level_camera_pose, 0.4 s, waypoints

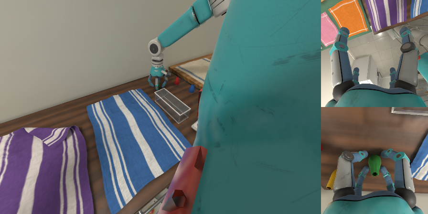R -16 370 549, 0 100 -1, -100 0 10, 45, tips 0 -29 123, 29 0 123, 0 29 123, -29 0 123. L -416 -82 -139, 0 100 0, 51 0 86, 126, tips 0 73 123, 73 0 123, 0 -73 123, -73 0 123. Base. Head -60 45. Camera 1228, 0 71 70, 100 0 0
R496593387500600499400500510045t500500500i500500500m500500500r500500500 L396480215500600500551500586126t500500500i500500500m500500500r500500500 B500500500 E500500

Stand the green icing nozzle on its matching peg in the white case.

R496594387500600499400500510045
